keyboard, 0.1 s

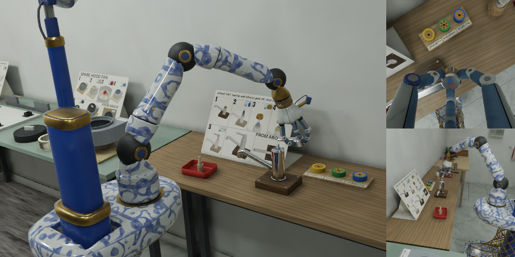R 323 667 1594, 32 94 9, -12 14 -98, 30, tips 0 -22 146, 20 13 145, -21 11 146. Camera 1659, -3 35 94, 100 9 0

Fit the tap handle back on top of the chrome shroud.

> a15 r1 w14 k1 j4 x15
